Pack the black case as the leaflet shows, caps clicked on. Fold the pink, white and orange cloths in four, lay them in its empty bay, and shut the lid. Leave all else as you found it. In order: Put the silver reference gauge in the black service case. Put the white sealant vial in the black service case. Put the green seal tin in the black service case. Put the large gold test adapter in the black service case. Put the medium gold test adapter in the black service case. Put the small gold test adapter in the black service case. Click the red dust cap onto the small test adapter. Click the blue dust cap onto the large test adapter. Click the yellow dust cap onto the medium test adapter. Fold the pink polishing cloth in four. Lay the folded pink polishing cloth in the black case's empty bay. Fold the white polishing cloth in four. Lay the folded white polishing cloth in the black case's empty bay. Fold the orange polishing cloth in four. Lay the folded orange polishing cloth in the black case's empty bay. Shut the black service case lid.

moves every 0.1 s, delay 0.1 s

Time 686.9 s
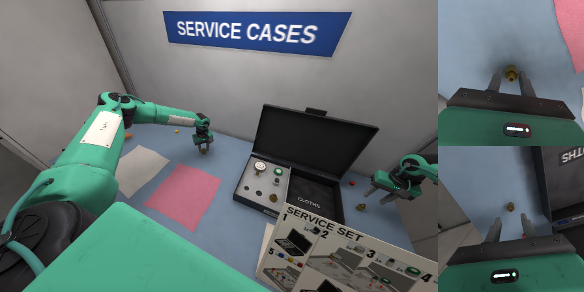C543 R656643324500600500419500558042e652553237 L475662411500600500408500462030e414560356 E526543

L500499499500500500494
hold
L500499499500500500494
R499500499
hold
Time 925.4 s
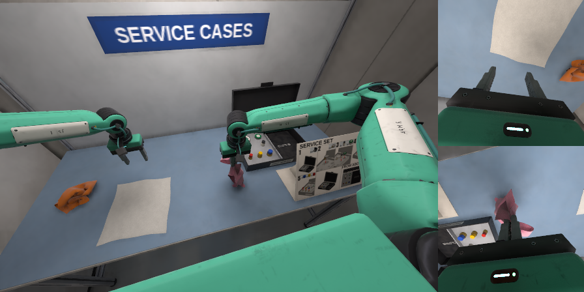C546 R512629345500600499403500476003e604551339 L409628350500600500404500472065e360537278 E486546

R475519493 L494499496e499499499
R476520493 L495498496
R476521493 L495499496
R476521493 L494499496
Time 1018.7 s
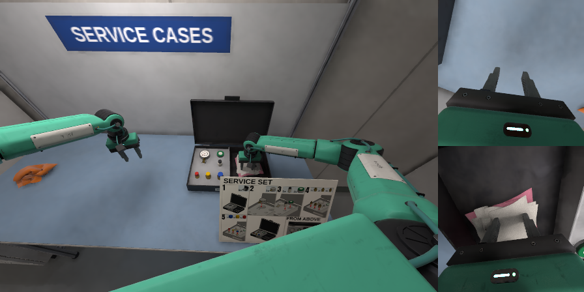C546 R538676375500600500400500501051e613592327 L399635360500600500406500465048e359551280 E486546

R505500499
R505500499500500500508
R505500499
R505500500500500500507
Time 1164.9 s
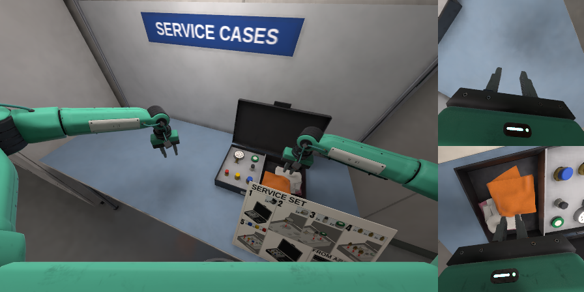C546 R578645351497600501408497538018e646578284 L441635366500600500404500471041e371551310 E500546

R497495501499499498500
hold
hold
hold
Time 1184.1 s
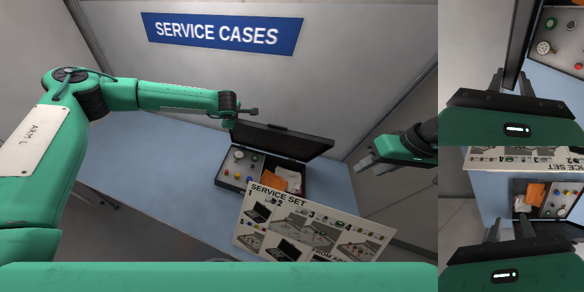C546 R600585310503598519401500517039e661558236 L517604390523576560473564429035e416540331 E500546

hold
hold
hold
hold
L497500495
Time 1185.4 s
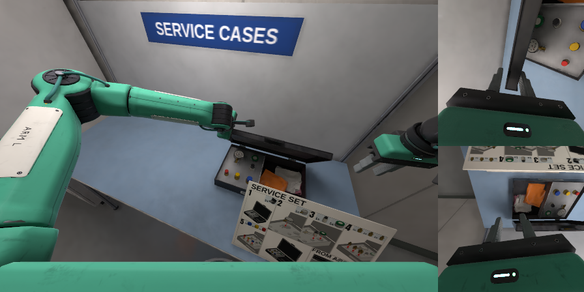C546 R600585310503598519401499517039e661558236 L513610380524577560472564429035e412541330 E500546

L493511485500500500503
L493512485
L494513485
L494514485
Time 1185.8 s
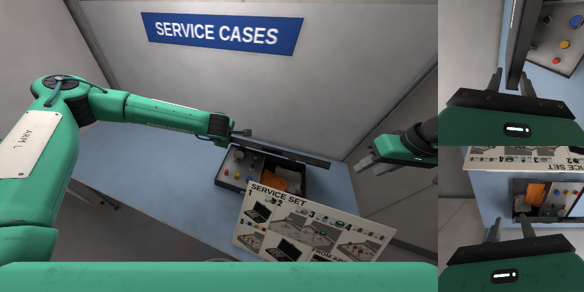C546 R600585310503598519401499517039e661558236 L510616373524577560472564429038e408545330 E500546

L494515486
L494516487e500509501
L494517487500500500505e500509501
Re500501503 L494517487e498511501
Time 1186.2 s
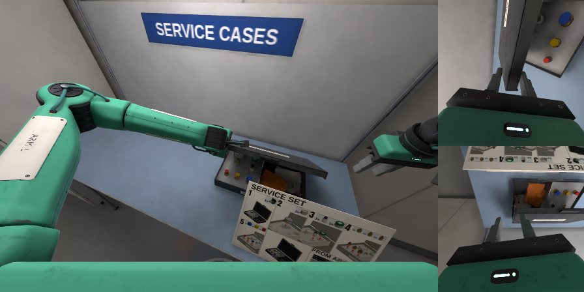C546 R600586310503598519401499517039e661558235 L508624368523577560472564429043e407550330 E500546

L494518487e498513500
L495518489
L496517490500500500504
L496518491
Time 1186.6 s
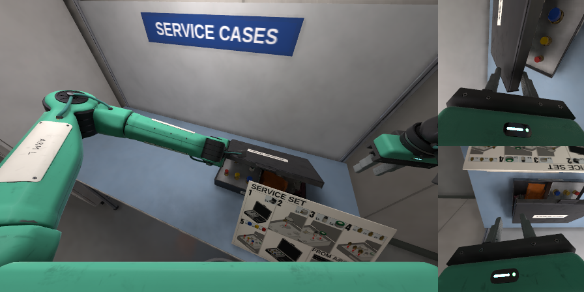C546 R600585310503598519401500517039e661558236 L506631363523577560472564429047e406553330 E500546

L496518491500500500503
L496518492
L496518493
L496517493e502511500
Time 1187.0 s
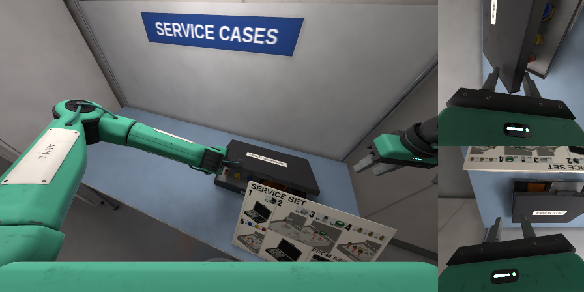C546 R600585310503598519401500517039e661558236 L505640359523577560471564429051e406561330 E500546

L497517494501499499505
L498516495
L498515496500500500503
L498514497
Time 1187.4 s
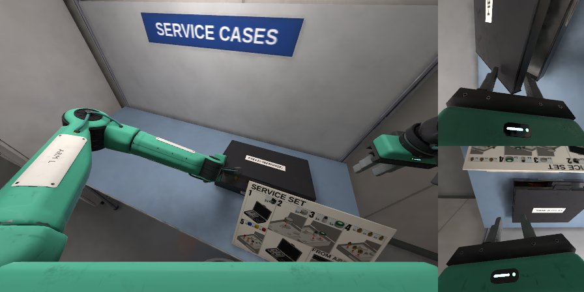C546 R600586310503598519401500517039e661558236 L504647358523576560472565429059e406566330 E500546

L498514497
L499513498
L499511499500500500504
L499509499
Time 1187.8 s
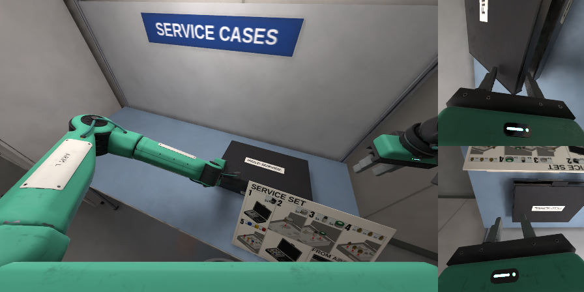C546 R600586310503598519401500517039e661558236 L504654357523577560472564429064e407571329 E500546

L499508499e502505500
L499505500e502500501
Le501498501
hold
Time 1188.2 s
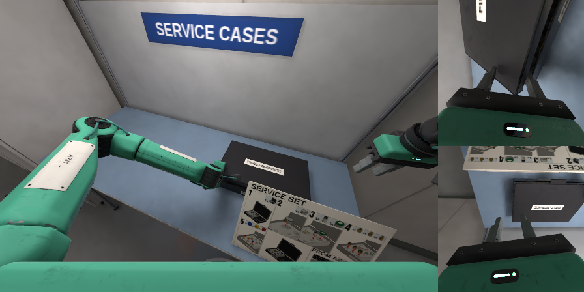C546 R600585310503598519401500517039e661558236 L503657357523577560472564428064e408572329 E500546

hold
L499500500
L499502499
L499503498
L498502497
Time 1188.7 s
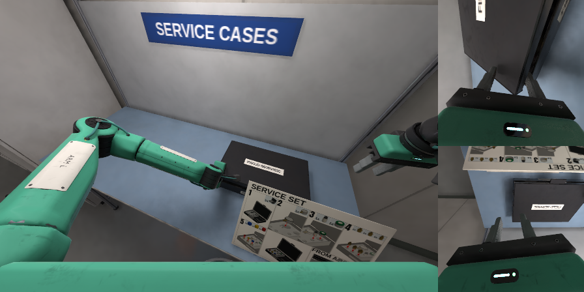C546 R600585310503598519401500517039e661558236 L503658356523577560472564429064e408573329 E500546

L498501497
L498501497
L498501497
L498501497
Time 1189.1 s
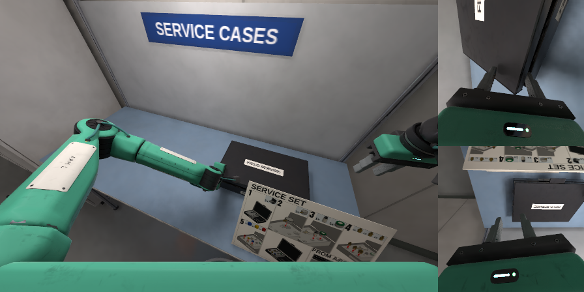C546 R600585310503598519401500517039e661558236 L503659356523576560472565429063e407574329 E500546

L498502496
L498503495
hold
L498504494499500500500
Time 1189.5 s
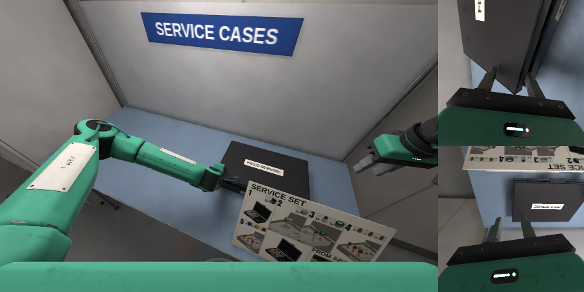C546 R600585310503598519401500517039e661558236 L503659355523576561472565429062e407574329 E500546

L497505494
L497506493
L497507492
L496508491
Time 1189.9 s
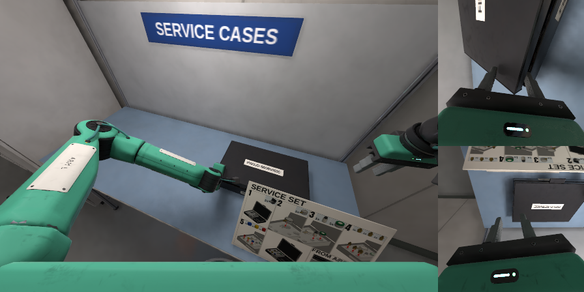C546 R600585310503598519401499517039e661558236 L503659355524575562473566430061e407575329 E500546

L496509490
L496510489
L496510490
hold
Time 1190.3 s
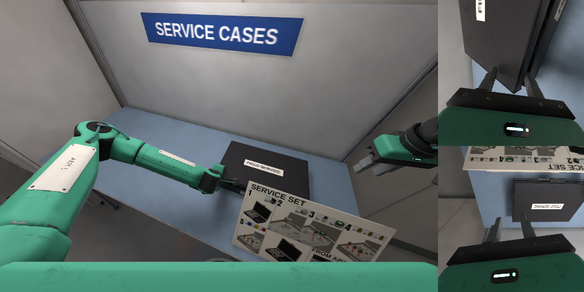C546 R600585310503598519401499517039e661558236 L502659354524575562473567431060e406576328 E500546

hold
hold
hold
hold
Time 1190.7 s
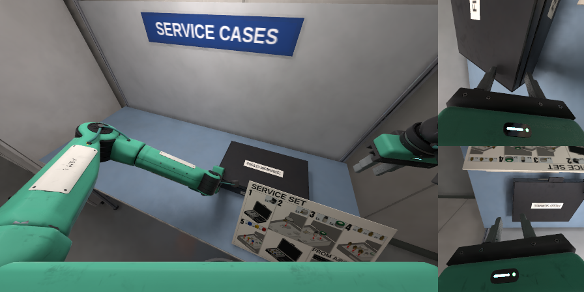C546 R600585310503598519401500517039e661558236 L502661353523576560472564429063e407576328 E500546

L499498499
L499498500
hold
hold
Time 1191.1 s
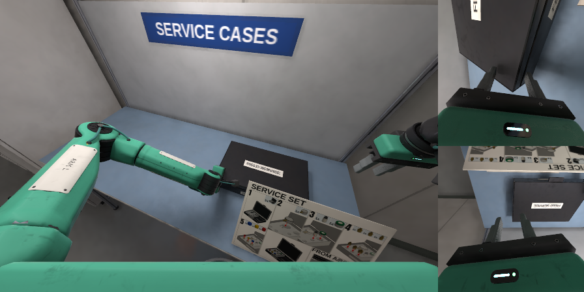C546 R600585310503598519401500517039e661558236 L502661353523577560472564429063e407576328 E500546

hold
L499501498
L499503497
L499504497
L499503498
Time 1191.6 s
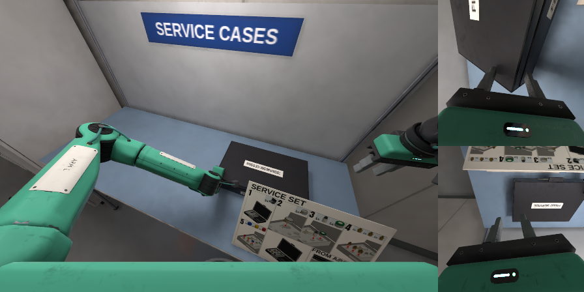C546 R600585310503598519401500517039e661558236 L502662352523577560472564429063e407577328 E500546

L499503498
L499503498
L499503499
L499504499
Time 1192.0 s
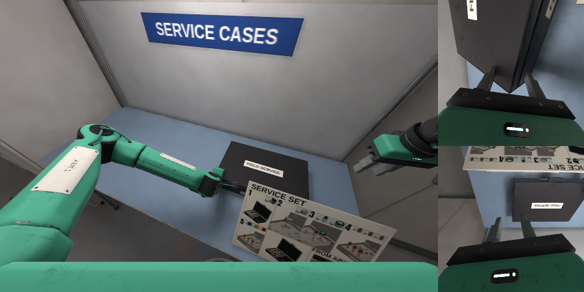C546 R600585310503598519401500517039e661558236 L502663353523576561472565429064e407578328 E500546

L499505499
R499499500 L499506499
L499507499
L499500499499500500500
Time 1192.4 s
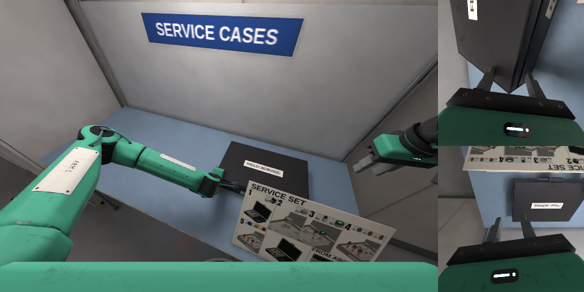C546 R600585310503598519401500517039e661558237 L502663353524575562473566430065e407579328 E500546

hold
R499499499
L499500499
hold
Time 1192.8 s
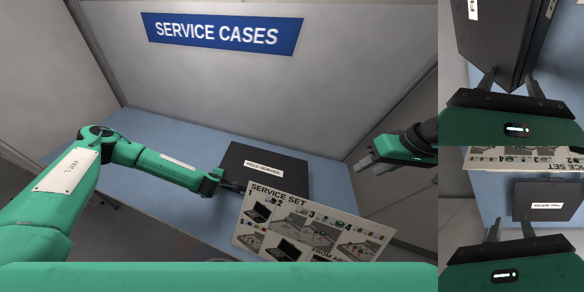C546 R600585310503598519401500517039e661558236 L502663352524575561473566430064e406579328 E500546

hold
R499499499500500500507 L498497498498500501503
R499499499500500500514 L495493498498500501508
L492485499
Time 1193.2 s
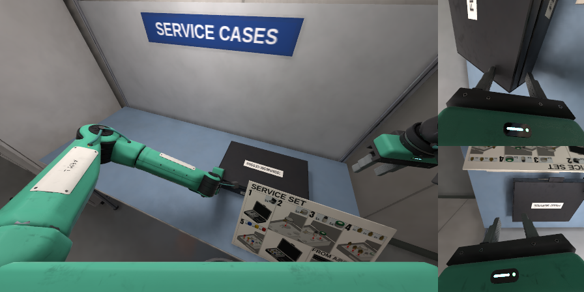C546 R600585310503598519401499517053e661558236 L501662352523577560472564429071e406577328 E500546

R498499498500500500506 L488479499499501500506
L483475501498501501500
R498499498500500500507 L478475502496501502505
R499499499 L475476505495502503500e479466495
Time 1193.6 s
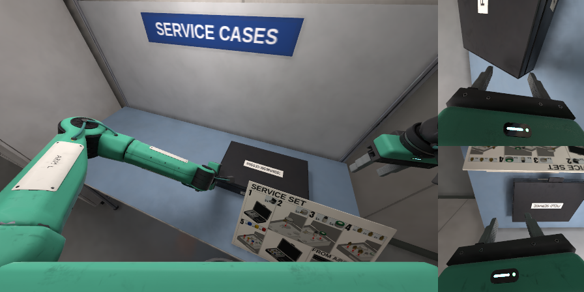C546 R600585310503598519401499517066e661558236 L496653353523578558471562427083e401571327 E500546

R499499499500500500506 L474478506495503503505e479467493
Re500499502 L474479506495503503500e479469491
R499498499500500499506 L473479506495503503504e479471489
L472479506495503503500e481470488
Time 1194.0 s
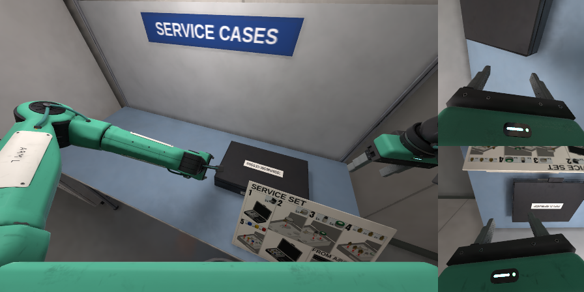C546 R600585310503598519401500517078e661558236 L483643356522584550464554424091e388554322 E500546

R499499498501500500507 L472480506495503504505
L473480506495503504500
R499499499500500500506 L473479506495503503504
L472479506495503503500
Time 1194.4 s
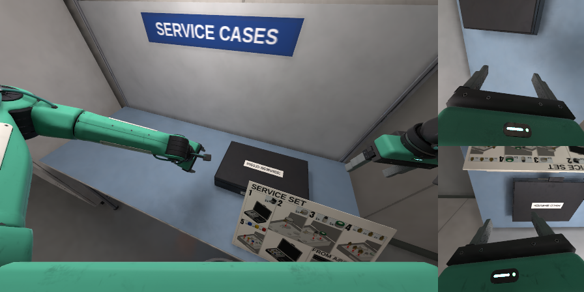C546 R600585310503598520401499517091e661558236 L471634359519589542458546422100e380542316 E500546

R498499499500500500506 L472480507495503503505
L472480507495503503500
R499499498500500500507 L473480506495503503503
L476481505495502503500e490484487
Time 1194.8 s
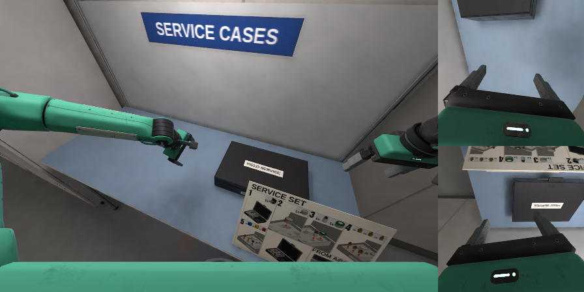C546 R600585310503598519401499517104e661558236 L460625362517592534452538421108e373534308 E500546

R499499499500500500506 L479484504496502503500
L485488502497502502500
L490493501498501501500
L495496501499500501500
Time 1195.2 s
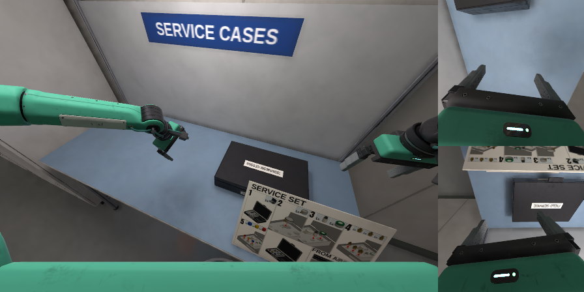C546 R600585310503598519401499517110e661558236 L453620364516594529449533421108e370531305 E500546

hold
hold
hold
hold
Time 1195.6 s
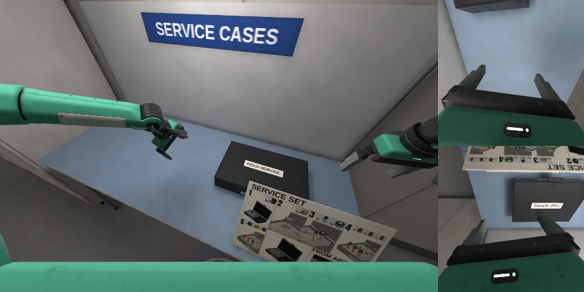C546 R600585310503598519401499517110e661558236 L453620364515595529449532420108e370531305 E500546

hold
L498501498
hold
hold
hold
